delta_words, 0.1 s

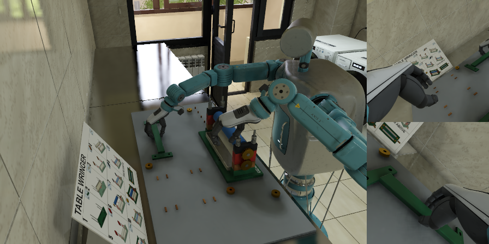R -140 687 1067, 0 100 0, -97 0 -24, 24, tips 15 28 124, 20 67 125, 4 67 125. L 116 460 684, -17 96 21, 97 13 19, 29, tips 15 -25 124, 21 -68 125, 4 -69 125. Base. Camera 713, -1 50 87, 100 2 0

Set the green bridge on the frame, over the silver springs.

R up 23 close 15t503526490i500483495m500490497 L right 0 close 1t500501500i500500500m500501500 B500500500
